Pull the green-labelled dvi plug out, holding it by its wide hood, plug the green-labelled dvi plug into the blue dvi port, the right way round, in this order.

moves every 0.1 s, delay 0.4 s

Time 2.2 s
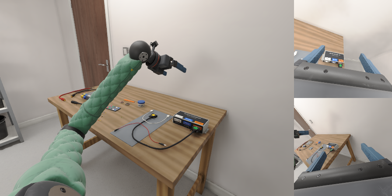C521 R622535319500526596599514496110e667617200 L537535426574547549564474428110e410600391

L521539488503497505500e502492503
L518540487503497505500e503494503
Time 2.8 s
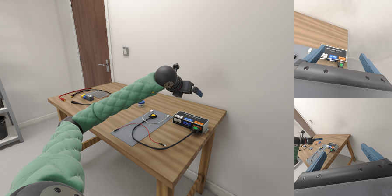C521 R622535319500526596599514496110e667617200 L555561420563553557573487433110e410592394

L504532488502499502500e500496501
L502529489502500502500e500496500
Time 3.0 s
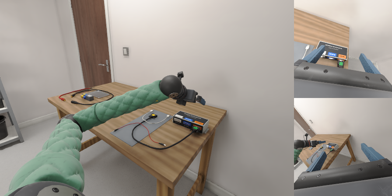C521 R622534319500526596599514496110e667616200 L558570417560553560574490434110e409589394

L501526490502500502500e500496501
L500523491501500502500e502497501
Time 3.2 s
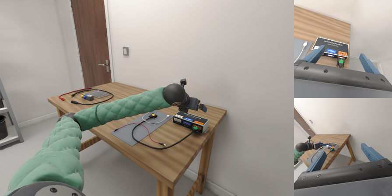C521 R622534319500526596599514496110e667617200 L559577415558554561575493434110e409588395

L499520491501500502500e502499501
L499516492e501498501
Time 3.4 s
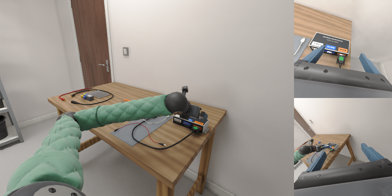C521 R622534319500526596599514496110e667617200 L560585413557554562576495435110e409586395

L499512493501500501500e502500501
L499509495e502501501
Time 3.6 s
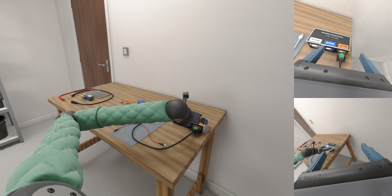C521 R622534319500526596599514496110e667617200 L561591411556554563576497435110e408585395

L499505496
L499502498
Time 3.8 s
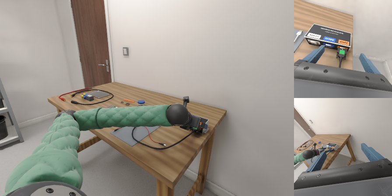C521 R622534319500526596599514496110e667617200 L560595410555554563576499435110e407584395

hold
hold
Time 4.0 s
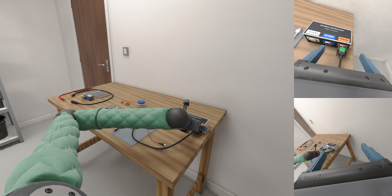C521 R622534319500526596599514496110e667617200 L560597409555554564576499435110e407583395

hold
hold
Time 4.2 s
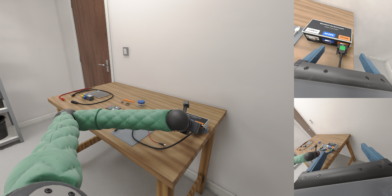C521 R622534319500526596599514496110e667617200 L560599408555554564576500435110e407583395

hold
L500497498
L500496497
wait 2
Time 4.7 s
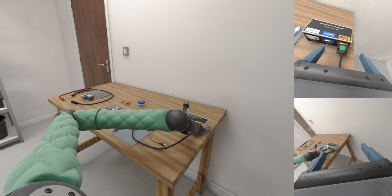C521 R622534319500526596599514496110e667617201 L560599408555554564576500435110e407583394

L502501502500499501460
L505505506500499501460
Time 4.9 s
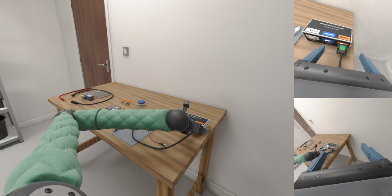C521 R622534319500526596599514496110e667617201 L560599408555554564576500435110e407583394

L507508508500500500460
L507509509500500500460
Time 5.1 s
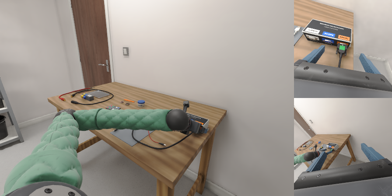C521 R622534319500526596599514496110e667617201 L560599408555554564576500435110e407583395

L507509509501499500474
L507509508
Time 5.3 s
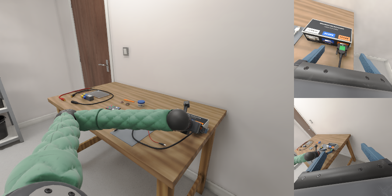C521 R622534319500526596599514496110e667617201 L561599409554555564577500436110e408583395

L507507506500500500500
L505505505
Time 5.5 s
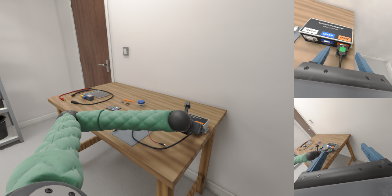C521 R622534319500526596599514496110e667617201 L562602411554555564576500436070e409584395

L503503503
L502501501
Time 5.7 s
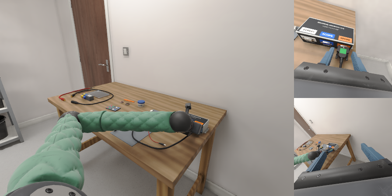C521 R622534319500526596599514496110e667617201 L564604413553554565577500436055e410586395

hold
hold
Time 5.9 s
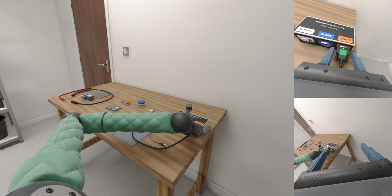C521 R622534319500526596599514496110e667617200 L565606415553555564577500436055e411587396

L500498499500500500460
L500498499500500500460
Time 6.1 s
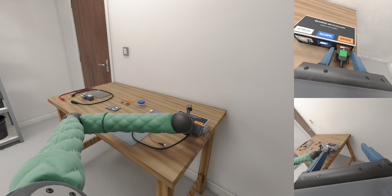C521 R622534319500526596599514496110e667617200 L566607415553555564577500436055e412588396

L500498499500500500460
L499498499501500500460
L500498499501500500490
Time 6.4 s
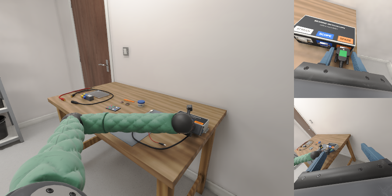C521 R622534319500526596599514496110e667616200 L566607416553555564577500436055e412588396

L500498499500500500490
L500498499500500500490
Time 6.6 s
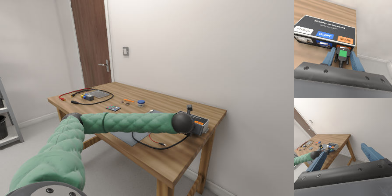C521 R622534319500526596599514496110e667617200 L566607416553555564577500436047e412588396

hold
hold
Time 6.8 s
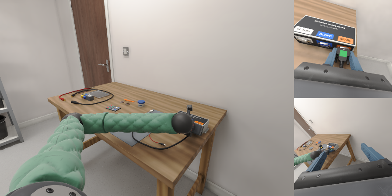C521 R622534319500526596599514496110e667617200 L566607416553555565577501436039e412588396

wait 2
L499498497
L497498496499501500500
L495498494
R499498498 L493498491
L492498489
L491498489
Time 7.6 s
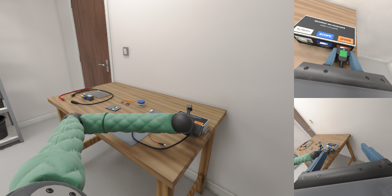C521 R622534319500526596599514496110e667617200 L566607416553555565577501436039e412588396

L489498495
L486499501
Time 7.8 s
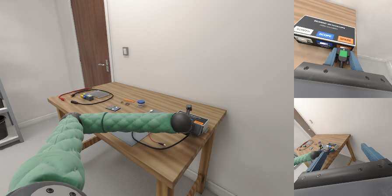C521 R622534319500526596599514496110e667616200 L565607415554555564576500435039e411588395

L482499509
L480498515
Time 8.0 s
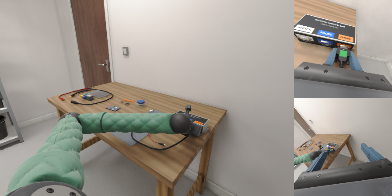C521 R622534319500526596599514496110e667616200 L564607414554555564576500435039e410587395

L482497517
L487498516
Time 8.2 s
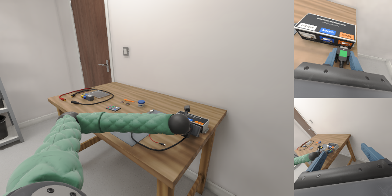C521 R622534319500526597599514496110e667616201 L562607413554555564576500435039e408586395

L493499513
L498499509
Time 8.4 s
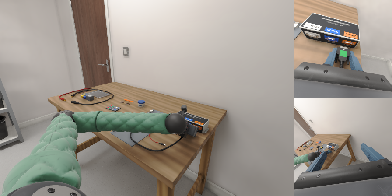C521 R622534319500526596599514496110e667617201 L558607414554555564576500435039e403583393

L501498505
L502497503
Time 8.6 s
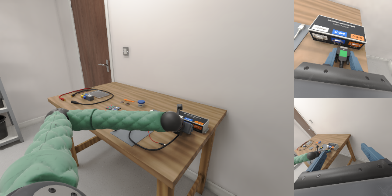C521 R622534319500526596599514496110e667617201 L554607418554555564576500435039e399580391

hold
hold
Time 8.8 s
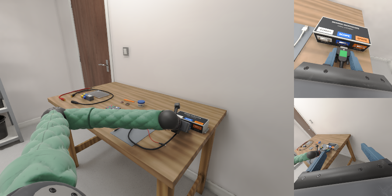C521 R622534319500526596599514496110e667617201 L552607422554555563576500435039e397578390

hold
L500499499
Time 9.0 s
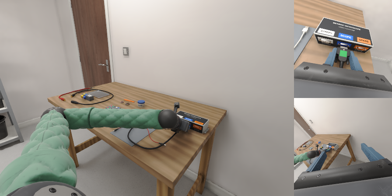C521 R622534319500526596599514496110e667617200 L553607423554556563576500435039e397578390

L501499499
L502499500
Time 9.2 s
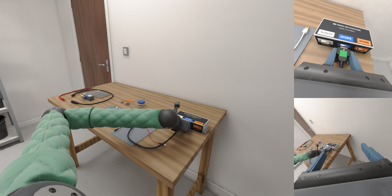C521 R622534319500526596599514496110e667617200 L553607423554555563576500435039e397578390

L502498501
L502498502e507502503
L503498503e507503503
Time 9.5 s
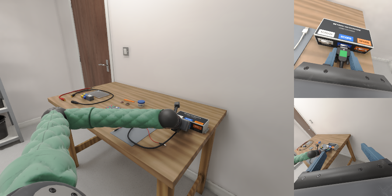C521 R622534319500526596599514496110e667617200 L553607424554555563576500435039e397578390

L503498504e509504503
L505499505
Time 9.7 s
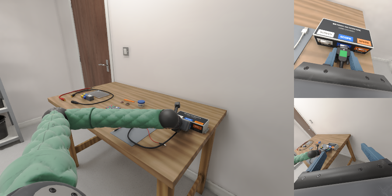C521 R622534319500526596599514496110e667617200 L553607424554555563576500435039e398579390

L506499506
L506498506
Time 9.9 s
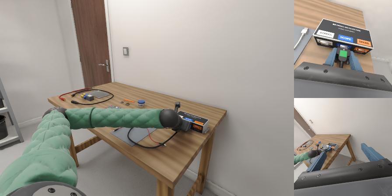C521 R622534319500526597599514496110e667617201 L554607424554555563576500435039e398579391

L505498505
hold
